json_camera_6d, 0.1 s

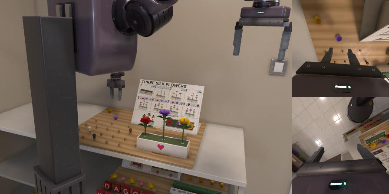R 310 -121 654, -3 96 29, -70 -23 68, 110. L -193 6 1525, -3 96 29, 88 16 -44, 49. Base. Camera 622, 3 -96 -29
{"right": {"position": [0.310, -0.121, 0.654], "rotation": [-0.713, 0.182, -0.677, -0.700, -0.228, 0.677], "gripper": 0.110}, "left": {"position": [-0.193, 0.006, 1.525], "rotation": [0.468, -0.240, 0.850, 0.883, 0.159, -0.441], "gripper": 0.049}, "base": [0.000, 0.000, 0.000]}

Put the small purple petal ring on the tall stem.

{"right": {"position": [0.310, -0.121, 0.654], "rotation": [-0.713, 0.182, -0.677, -0.700, -0.228, 0.677], "gripper": 0.110}, "left": {"position": [-0.199, 0.003, 1.536], "rotation": [0.460, -0.246, 0.853, 0.888, 0.157, -0.433], "gripper": 0.049}, "base": [0.000, 0.000, 0.000]}
